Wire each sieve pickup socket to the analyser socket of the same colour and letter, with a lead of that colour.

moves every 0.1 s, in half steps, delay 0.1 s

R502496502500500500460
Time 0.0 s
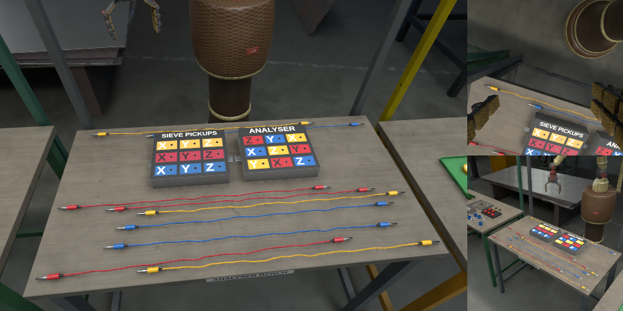C549 R421625495500600501589500546132e472483550

R512496501500502500460
R530498496500504500460
R556498490500506500500
R582498481500506500500
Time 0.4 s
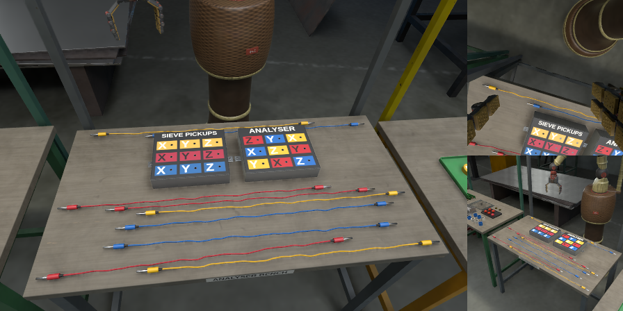C549 R427625493500600501590500544131e475483550

R599498477500508500500
R606500476500510500460
R606500476500512498460
R606500476500512498460
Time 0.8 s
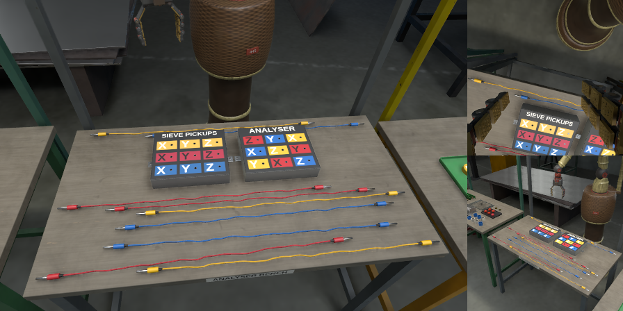C549 R449626487499600502593501537100e485481549

R606500476498510498460
R608500477498510498460
R606498476500510498460
R601500477500510498460
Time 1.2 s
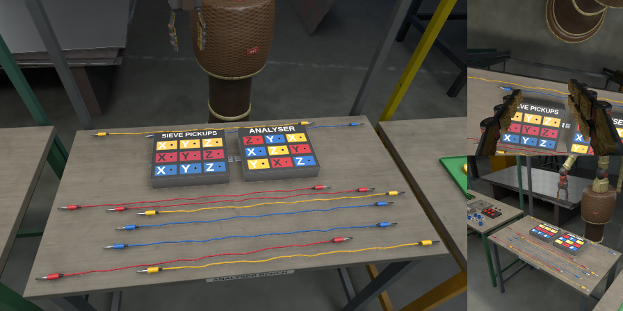C549 R468626482498600502595501531068e492480548

R597500477499508496460
R595500478499508496500
R591500479500508498500
R586500480500508498500
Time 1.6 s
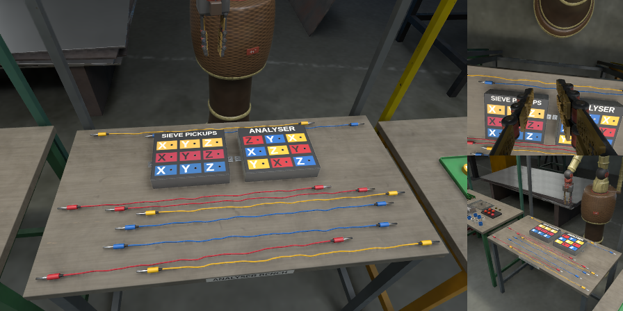C549 R489627477499600502597501524032e499480546

R584500482500508498500
R582498481500508498500
R578498482500506498500
R575498484498506498500
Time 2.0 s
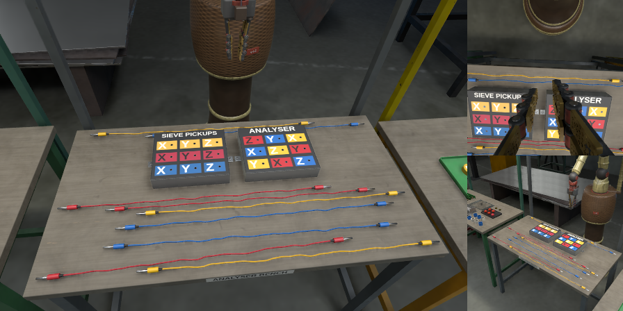C549 R508628472498600503598501518024e508482541

R571498483498506498500
R569498485
R567500486500504498500
R567500484500506498500
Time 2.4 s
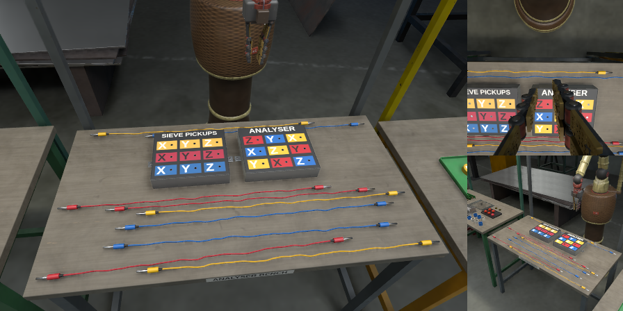C549 R523628468499600503599501515024e514483538

R567500486500506498500
R567498486500504498500
R565498486500504498500
R565498486498506498500
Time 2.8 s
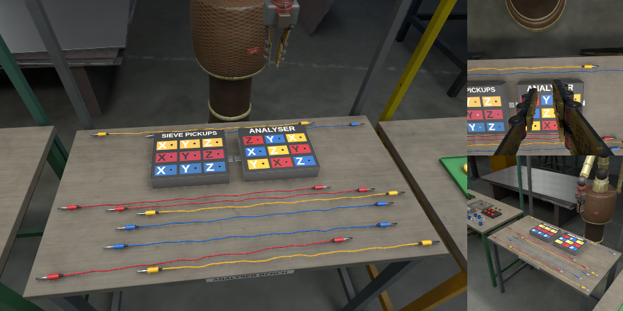C549 R536628465499600504599501512024e519485536

R565498486498506498500
R565498484500504500500
R565500486500504500500
R565500486500504498500
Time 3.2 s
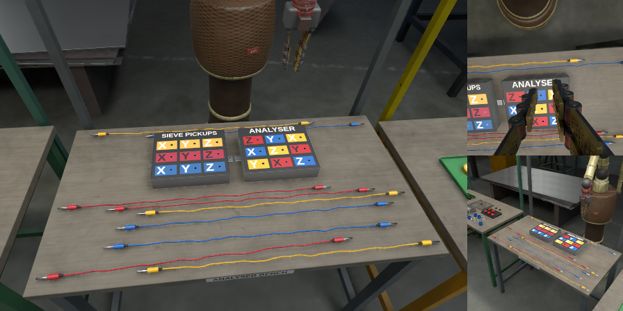C549 R550628461499600503600501508024e525488532

R556498486500504498500
R545498490500504498500
R528496494
hold
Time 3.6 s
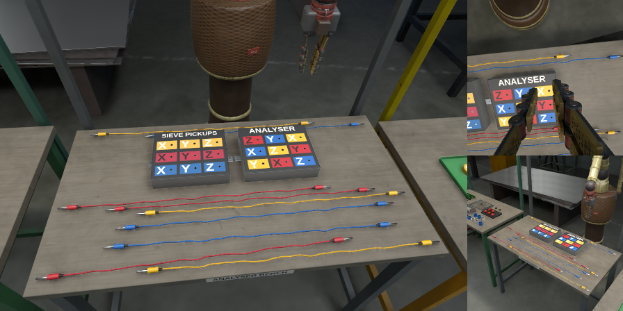C549 R561629458499600504600501505024e531491529

hold
hold
R498498502
hold
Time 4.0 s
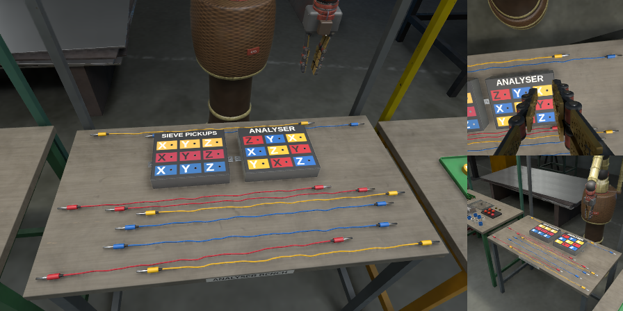C549 R562629458500600504600500505024e532491529

hold
R498494502
hold
hold
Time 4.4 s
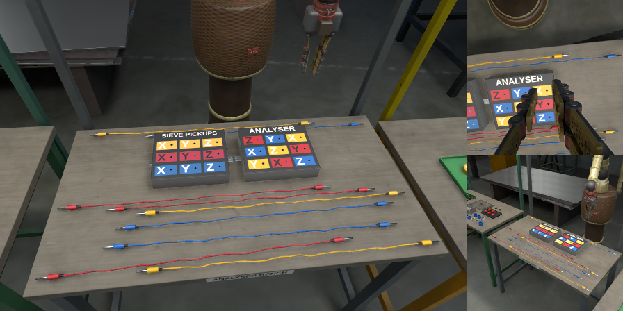C549 R562629458500600504600500505024e532491529

hold
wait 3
Re503510497
R497496503e502514500
R497496503e500516502
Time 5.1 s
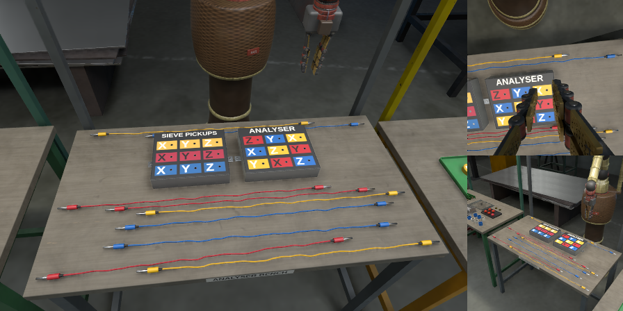C549 R562629458500600504600500505024e532491529

Re500518502
Re500520502
R498496502e499522504
Re499524506
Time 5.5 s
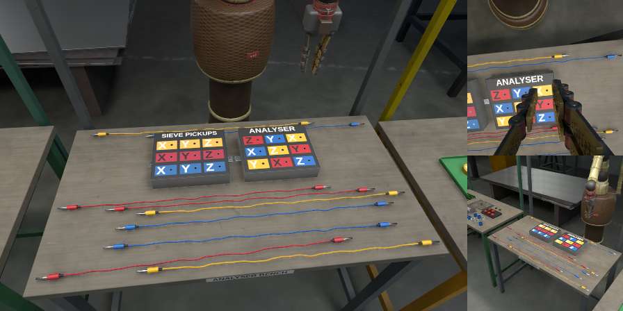C549 R562629458500600504600500505024e531494531

Re499526506
Re499526506
Re499526506
Re499526506
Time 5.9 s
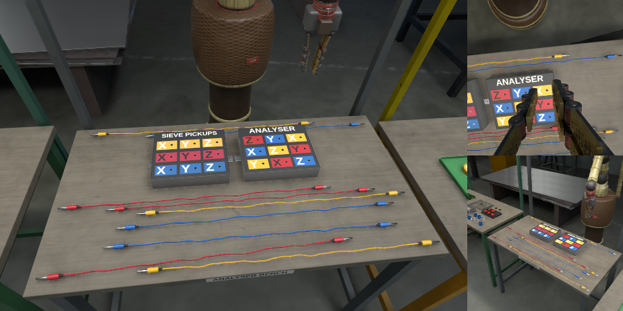C549 R562628458500600504600500505024e529499535

Re499526504
Re499526504
Re499526504
Re499526504
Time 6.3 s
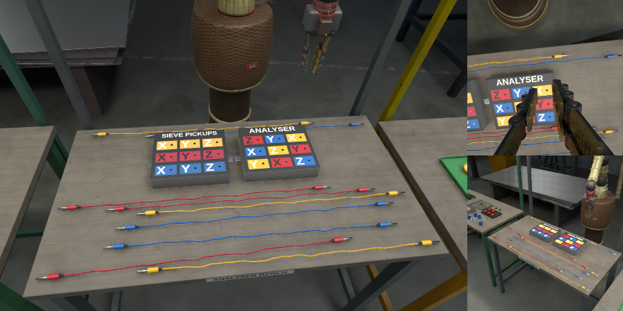C549 R562628458500600504600500505024e528502537

Re500526502
Re500526502
Re500526502
Re500526502
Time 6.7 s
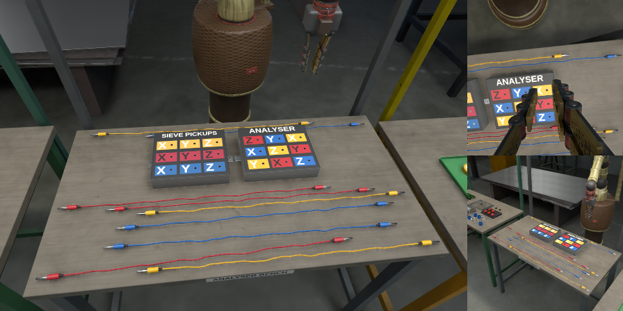C549 R562628458500600504600500505024e527507540

Re500526502
Re500526502
Re500526502
Re500526502
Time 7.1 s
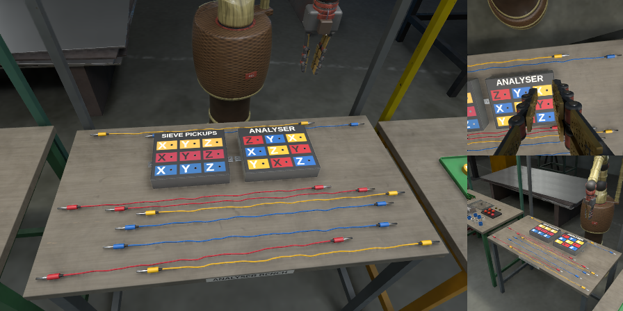C549 R562628458500600504600500505024e526512542

Re500526500
Re500526500
Re500526500
Re500526500
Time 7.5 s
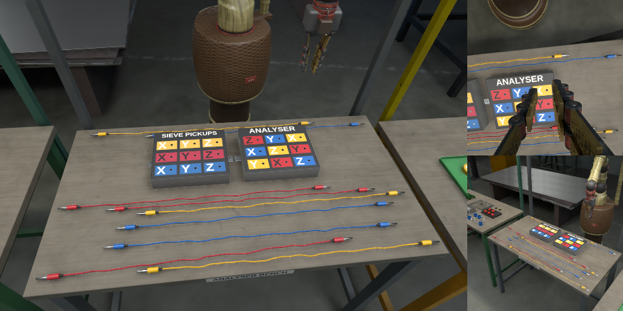C549 R562628458500600504600500505024e525516544

Re500526500
Re500526500
Re500526500
Re500526498
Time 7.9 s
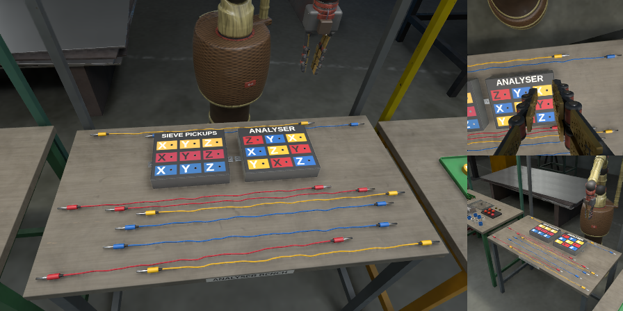C549 R562628458500600504600500505024e525521546

Re500526498
Re500526498
R498500502e500526498
Re500526498
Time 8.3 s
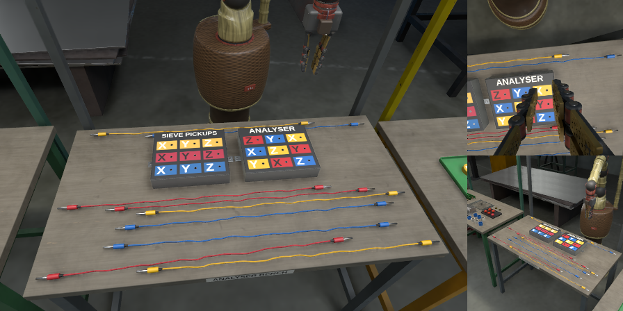C549 R562629458500600504600500505024e524526548

Re501520496
Re503512495
hold
hold
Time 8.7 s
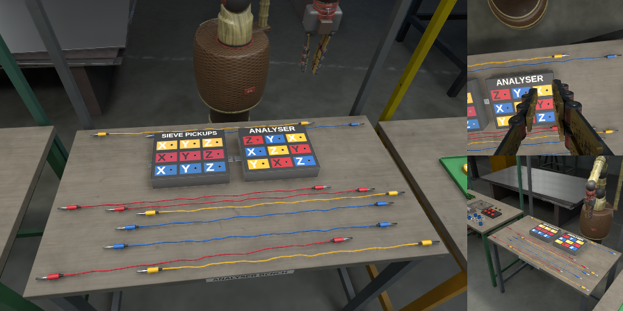C549 R562628458500600504600500504024e524529548

hold
B502496497
B505488492
B509478486
B513468481
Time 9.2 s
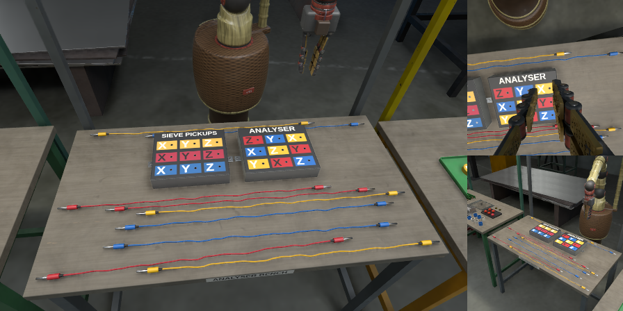C549 R556628453499600503600501502024e519529543

B517459475
B520452470
B522446466
B523441463
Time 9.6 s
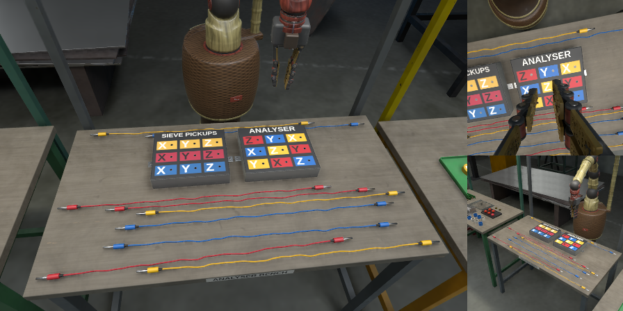C549 R533629435500600504600500495024e507529531

R499496504 B524437461
B525435460
B525435460
B525437460
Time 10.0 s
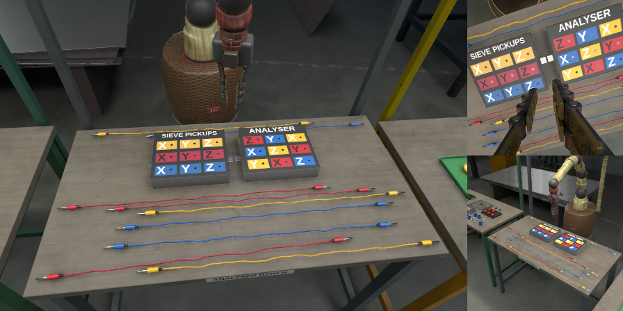C549 R495629412501600504599500484024e480529511

B524440462
B522444465
B519450469
B517458474
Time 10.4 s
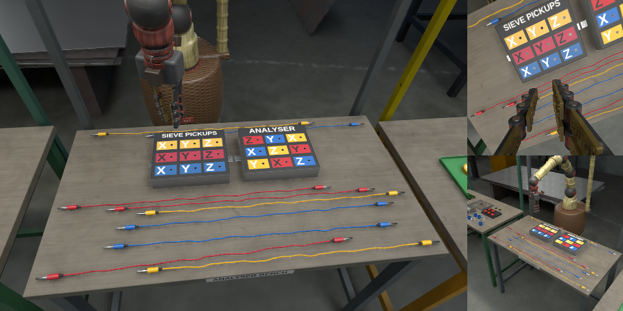C549 R453629392501600504596500472024e447528491

B514466479
B510475484
B506485490
B503494496
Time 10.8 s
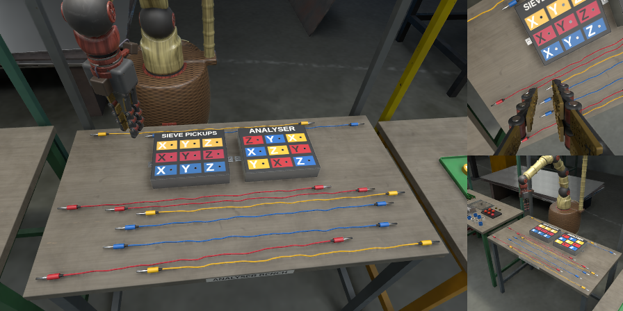C549 R436629386502600504595500467024e435528485

hold
hold
hold
hold
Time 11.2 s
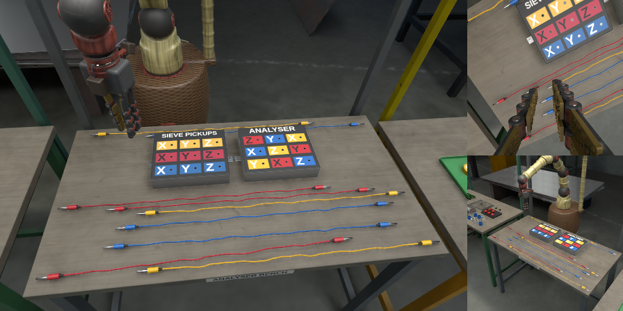C549 R436628386501600504594500467024e433529484

R497506497498506500500
R498514491498514500500
R497526485498522502500
R497536479495528503500
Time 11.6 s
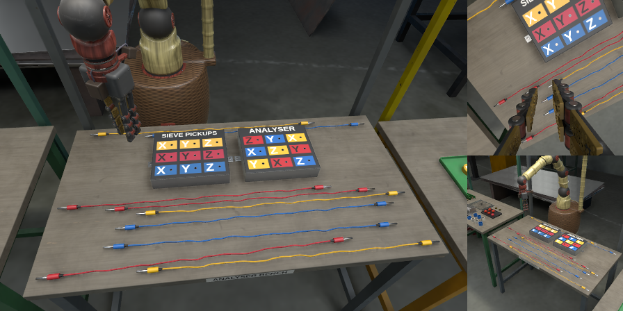C549 R435632384501600502591500459024e433530482

R495544474493532503500
R495546474493536503500
R495546474493536503500
R496544472495536505500
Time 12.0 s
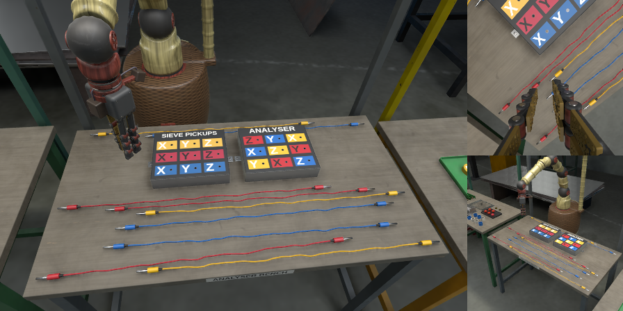C549 R435641379499600499580500440024e434532478

R494544472495536505500
R494548470495536505500
R496548470495534505500
R496548470495534505500
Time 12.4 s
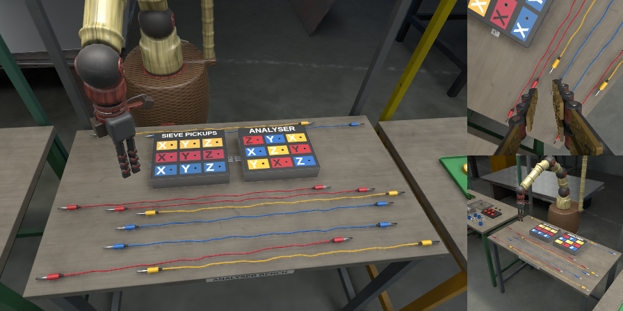C549 R434652372495600497561501421024e435537470

R495548466495536505500
R493548466495536505500
R494552464497536505500
R492554461496536507500
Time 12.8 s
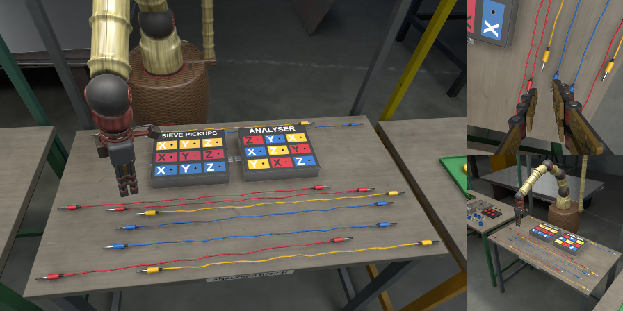C549 R433663364489599496538500408024e436544461

R494560462496534507500
R495560466497530505500
R495550476497522503500
R497536487498514502500
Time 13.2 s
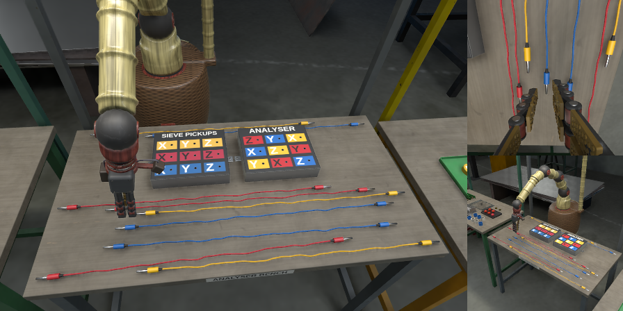C549 R432676356484599498515501401024e438554450

R497516497498508502500
R498502502
hold
hold
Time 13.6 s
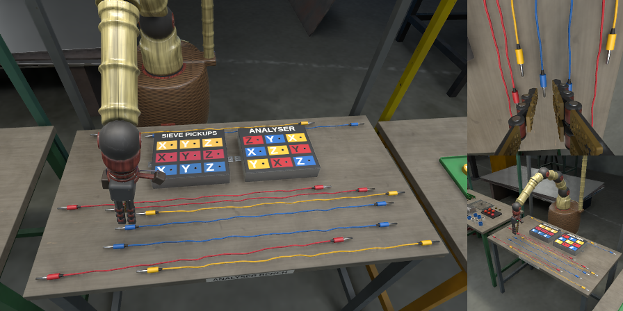C549 R432679355483598498510500400024e438558447

hold
hold
R498496502
hold
R498494502
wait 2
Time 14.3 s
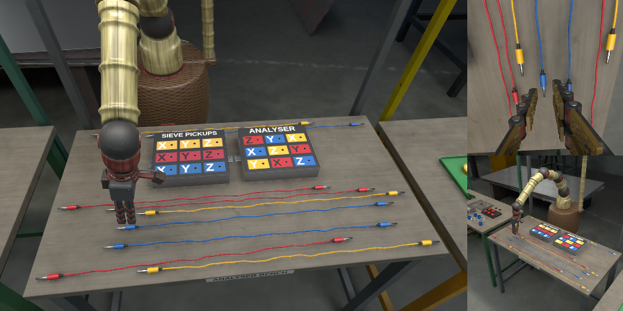C549 R432679354483598498510500400024e438558447

hold
R499516504
R501536506500498500500
R502556509
R503560507500498500500
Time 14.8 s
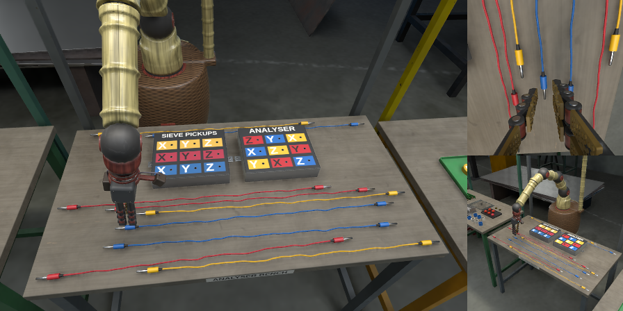C549 R432683355483599498510500401024e438559446

R501550506
R499534504
R499522504
R500514502
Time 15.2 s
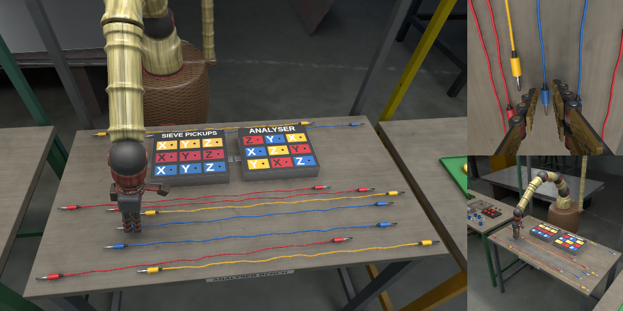C549 R432694356483598498511500401024e439565443

R498510502
R498512502
hold
hold
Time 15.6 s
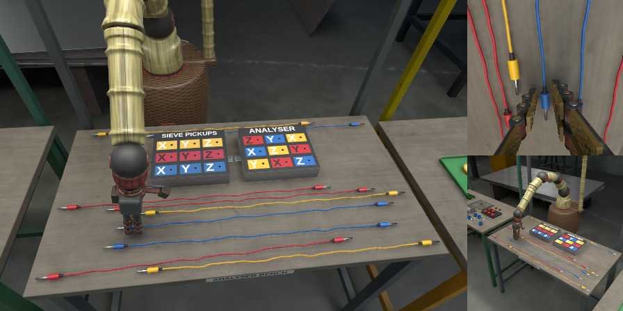C549 R432696355483599497511499401023e439566442

hold
R498506508502500500476
R498502508
hold
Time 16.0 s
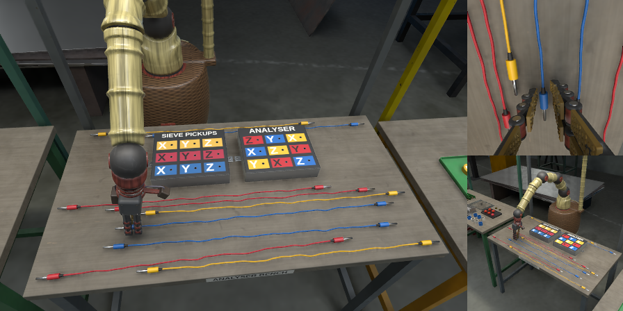C549 R432697355484599497511499401023e438566442

hold
hold
R499502506
hold
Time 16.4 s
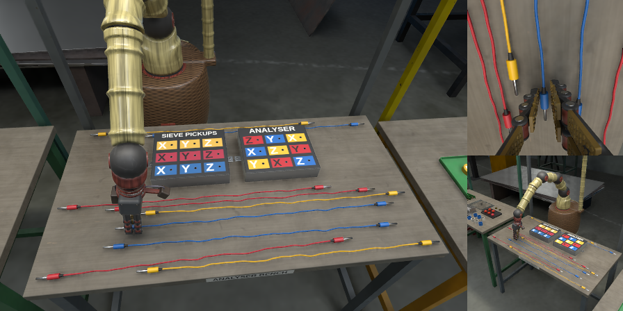C549 R432697355483599497511499401014e439566442

hold
R500484508503500497500
R502464509504500491500
R503438505502500480500
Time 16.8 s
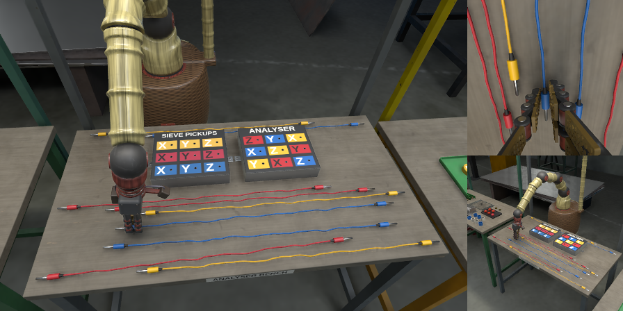C549 R433695356485599498511500401013e438564443

R507430508503500470500
R516430512504500462500
R531432517505500460500
R552438522505500460500
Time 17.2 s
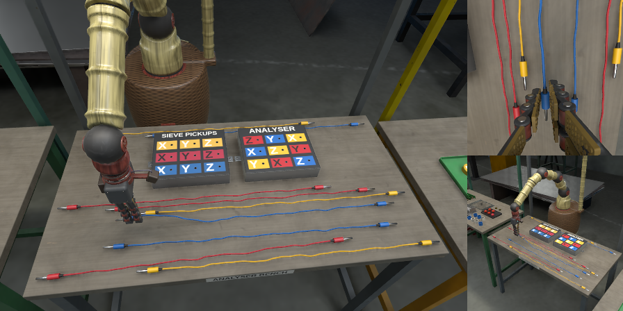C549 R435683357503600500511499401013e433558447

R570444528505500460500
R585452533507500461500
R593456535507500461500
R592462537505500460500
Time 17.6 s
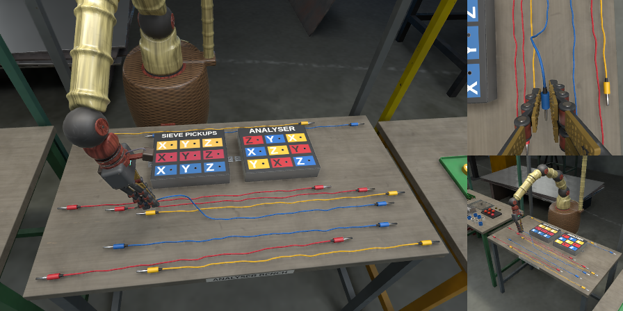C549 R448672362531595503511499401013e430553451

R588462538505500460500
R578466544505500460500
R568472546505500460500
R554482551505502458500
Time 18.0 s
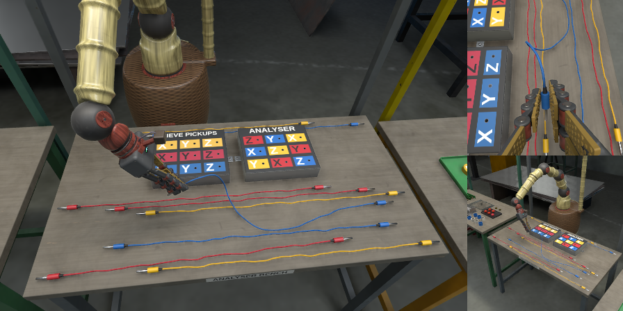C549 R467665370555583506511500401013e431550455

R542486552505502458500
R526494557505500458500
R515500561505500460500
R504506564505500460500
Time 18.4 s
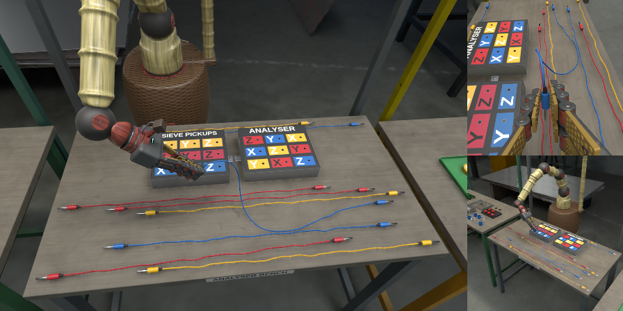C549 R477662381577564507510500401013e429551456

R498510565505500460500
R498516565505500460500
R505520562504498462500
R522522556503498466500
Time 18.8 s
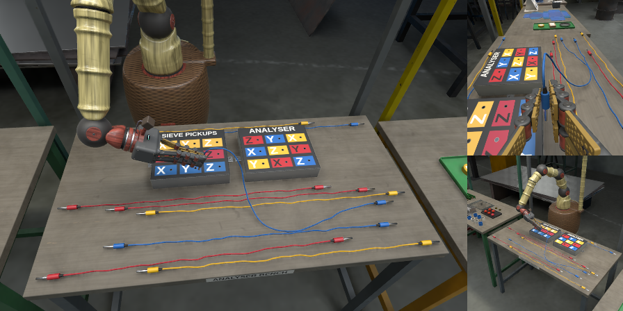C549 R478665394592539508509500400013e423557454

R539522546504500472500
R544518530502500480500
R537514516500500490500
R521506507501500496500
